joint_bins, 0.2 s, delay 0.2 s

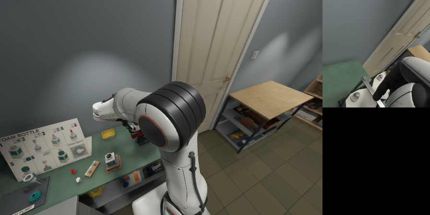R joints -22 8 117 -68 74 93, 556 41 240, 3 -6 -100, 41 -91 6, 20, tips 21 37 176, 21 97 178, 9 61 103, -14 57 91, -30 56 83. Torso joints 559. Base. Camera 16 117 835, 67 -36 -65, -47 -88 0

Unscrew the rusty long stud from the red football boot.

135 153 94 134 178 144 27 129 132 128 128 124 129 128 128 128 128 128 128 128 128 128 128 128 128 128
